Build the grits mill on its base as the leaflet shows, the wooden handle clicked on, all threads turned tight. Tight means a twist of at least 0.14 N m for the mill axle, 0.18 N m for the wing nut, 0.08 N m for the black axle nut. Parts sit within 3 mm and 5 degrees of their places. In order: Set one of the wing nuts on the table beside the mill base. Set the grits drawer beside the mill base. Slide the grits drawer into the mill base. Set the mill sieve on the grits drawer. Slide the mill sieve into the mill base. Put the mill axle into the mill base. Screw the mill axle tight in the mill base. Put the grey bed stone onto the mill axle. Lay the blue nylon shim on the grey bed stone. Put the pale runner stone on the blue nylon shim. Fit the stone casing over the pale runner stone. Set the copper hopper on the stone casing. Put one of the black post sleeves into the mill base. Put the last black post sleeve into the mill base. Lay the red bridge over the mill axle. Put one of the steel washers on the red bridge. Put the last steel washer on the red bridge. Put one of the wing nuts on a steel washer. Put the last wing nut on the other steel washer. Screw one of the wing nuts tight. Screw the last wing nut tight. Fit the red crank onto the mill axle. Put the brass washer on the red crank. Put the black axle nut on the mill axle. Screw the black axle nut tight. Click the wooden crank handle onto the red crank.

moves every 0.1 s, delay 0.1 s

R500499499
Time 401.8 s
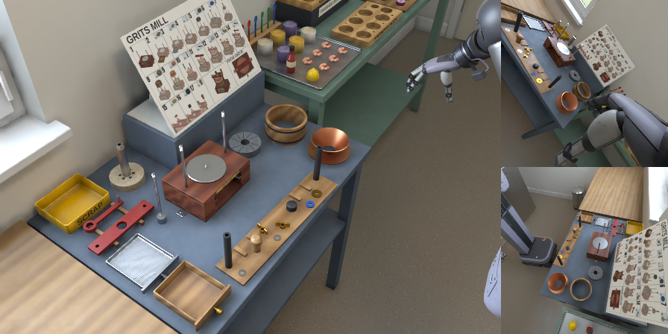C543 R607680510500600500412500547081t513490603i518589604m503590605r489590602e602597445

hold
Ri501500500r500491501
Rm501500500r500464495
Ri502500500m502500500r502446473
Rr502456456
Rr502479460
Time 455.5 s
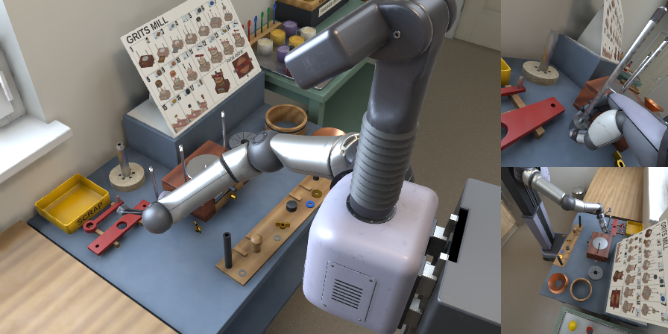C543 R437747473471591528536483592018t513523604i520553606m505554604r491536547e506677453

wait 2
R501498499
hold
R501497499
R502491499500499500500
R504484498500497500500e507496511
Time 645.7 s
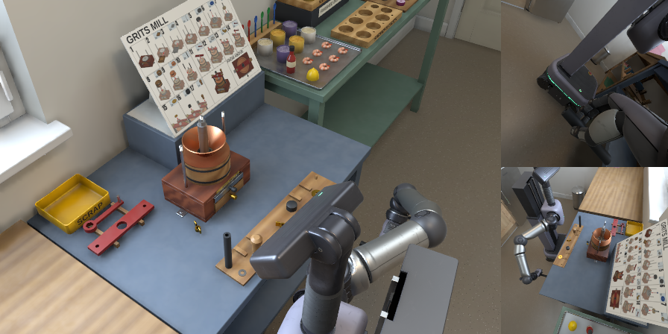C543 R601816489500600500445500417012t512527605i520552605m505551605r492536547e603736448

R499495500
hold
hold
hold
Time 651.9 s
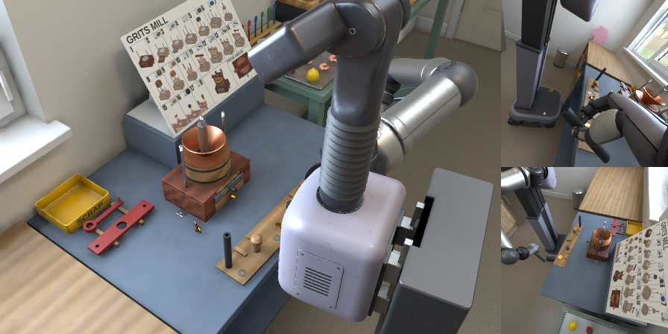C543 R571712498518594470414500449012t512527604i519551605m506552605r492536547e595639459

R420468522473536490500
R421468522472536493500
R422468522472536496500
R423468521472536499500
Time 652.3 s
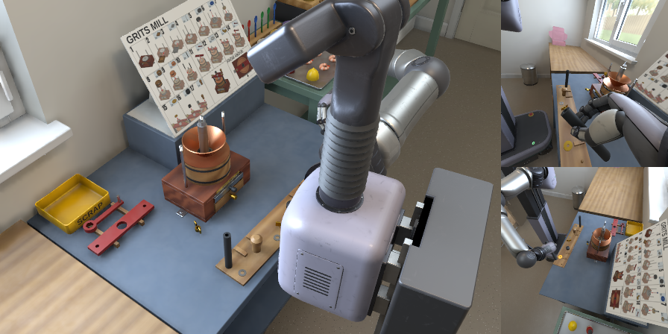C543 R546701504510579439401501485012t512527604i520551605m506552605r492536547e586642469

R423469521472536501500
R423469520472536504500t502515495
R424469520472536506500
R425469519473536509500
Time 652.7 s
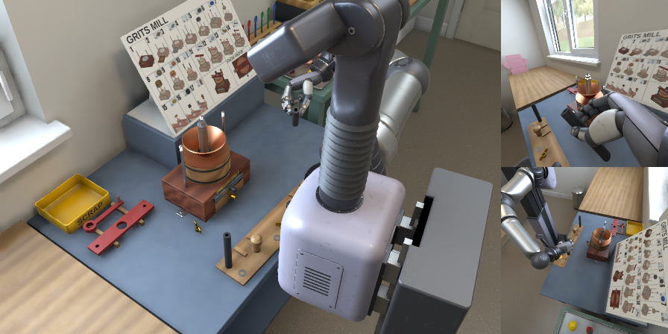C543 R521691510482557420403501523012t512527604i520551605m506552605r492536547e578646475

R427469518474535511500
R432472516477533513500
R438474514480531513500
R446478512484527512500
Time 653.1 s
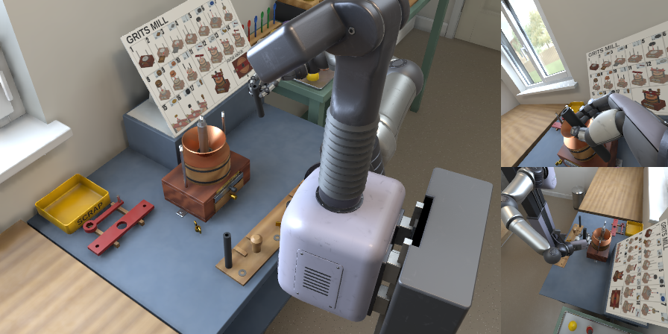C543 R498681516447530420417502556012t512527605i520551605m506552605r492536547e576648476

R454482509487523511500
R464488507490518509500
R472494505493514508500
R481503503495510505500t503515495
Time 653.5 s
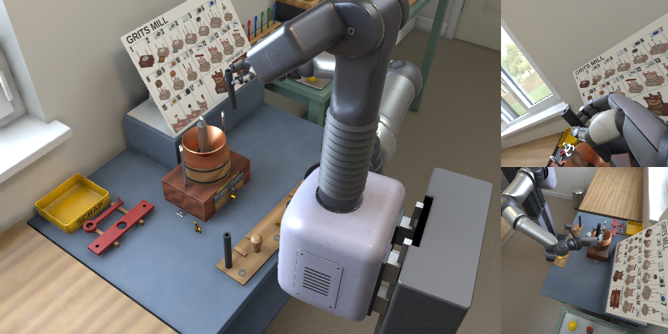C543 R483675520427511433432502574012t512527605i520551605m506552605r492536547e575649477

R489510501
R494510500
R498506499500501501500
R499502499
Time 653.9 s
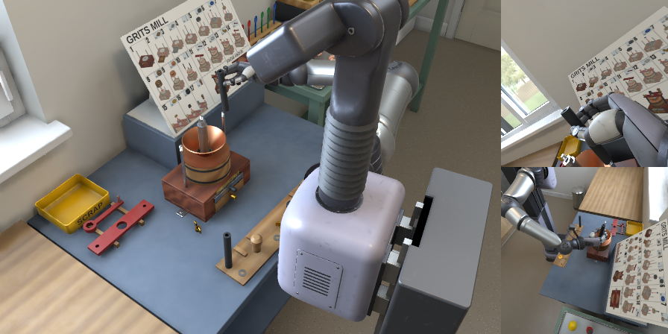C543 R479677521422507438438503578012t513527605i520551605m506551605r492536547e574650477

hold
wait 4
R499499498
hold
hold
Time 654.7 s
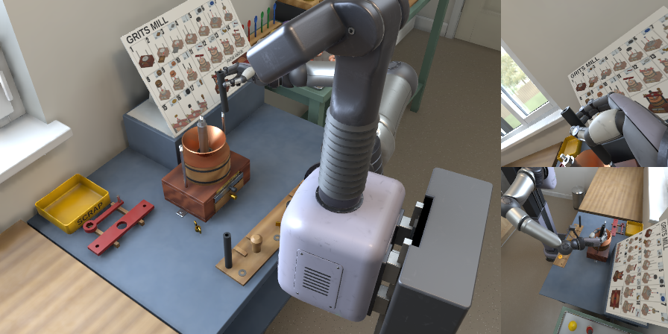C543 R479678521422506438438502578012t513527605i520551605m506551605r492536547e574650478

hold
R499500499499500502500
R499501500499500504500
R499501500498500506500
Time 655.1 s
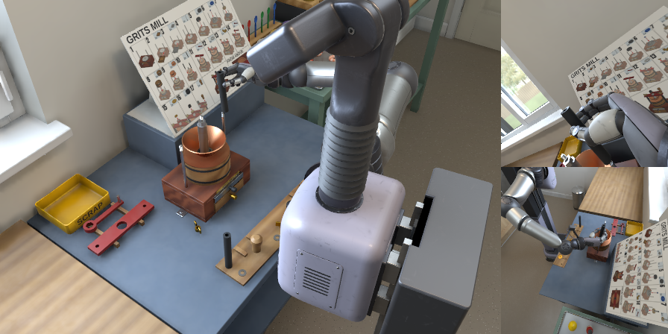C543 R479678521422505438438502578012t513527605i520551605m506551605r492536547e574650478

R499501501498501506500
hold
hold
R500499499500500501500
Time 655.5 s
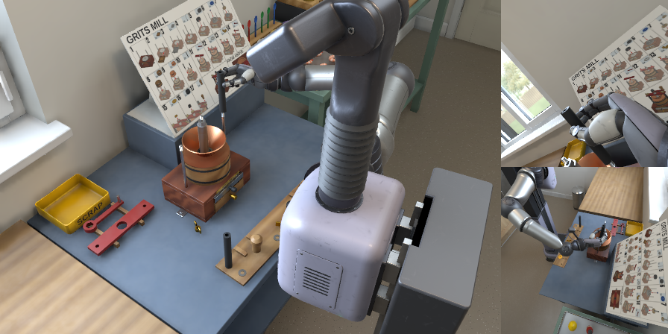C543 R479678521421500438438500579012t513527605i520551605m506551605r492536547e572651478

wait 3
R499500499
R499501499
R500504500
R500507499
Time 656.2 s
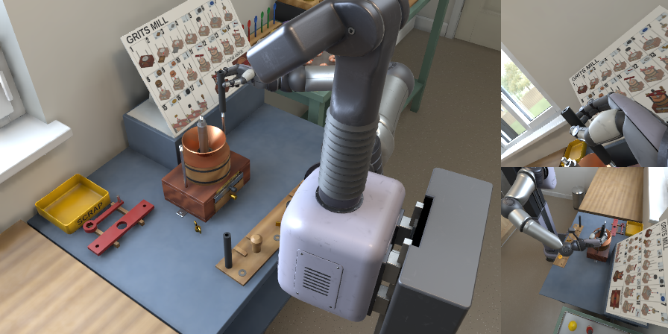C543 R479678521422499438438499578012t513527605i520551605m506551605r492536547e572651478

R500509499
R499509499
Rt500515495
hold
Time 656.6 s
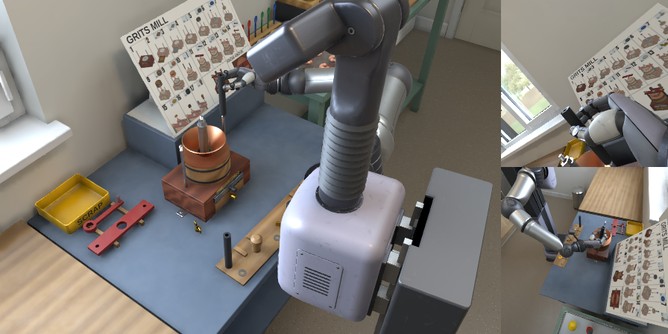C543 R479681521422499438438499578012t513527605i520551605m506551605r492536547e571652479

hold
hold
R500505499
R500511499
R500517499
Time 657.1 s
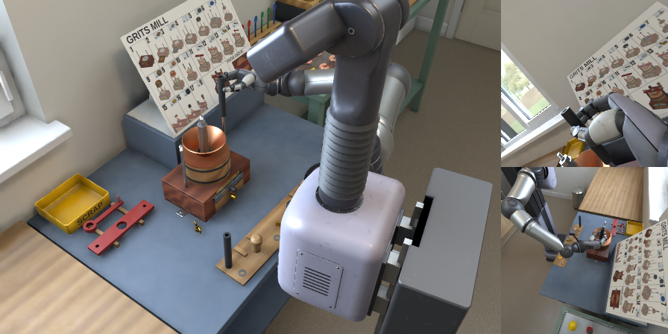C543 R479682521422499438438499578012t513527605i520551605m506551605r492536547e570652479

R499520499
R499525499
R499526499
R499526499
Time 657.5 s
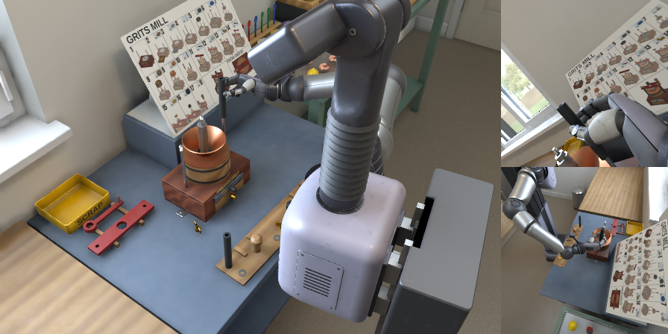C543 R479686521421498438438499579012t515527605i520551605m507551605r492536547e568653480

R500526499
R500529498
R500534499t497515495
R499540499
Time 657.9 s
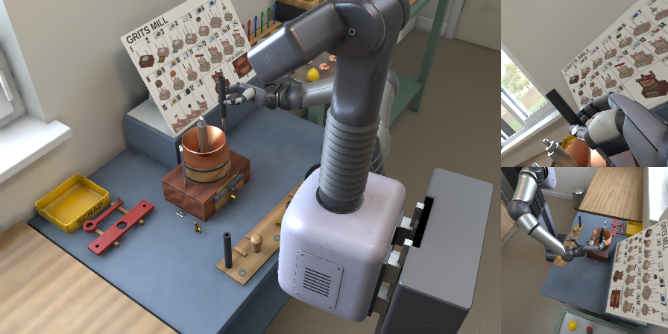C543 R479694521421499438438499579012t515527605i520551605m506551605r492536547e564655481

R499542499
R499542498e475525502
R499538499
R500530499
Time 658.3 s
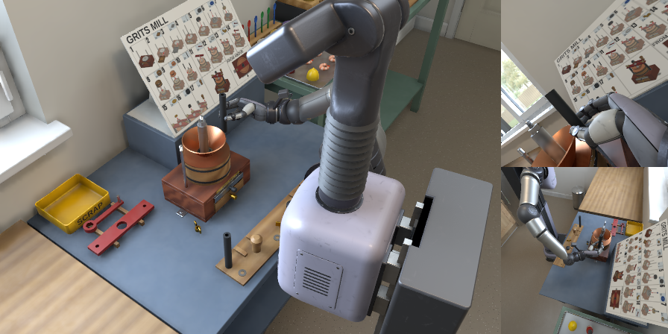C543 R479707521422499438438499578012t514527605i520551605m506551605r492536547e557660483

R500521499t499511496i499495498m499494497
R500512498500500500500t500504499i500498499m500498499
Rt500499500i500501500m500501500
Rt500498500i500503500m500502500
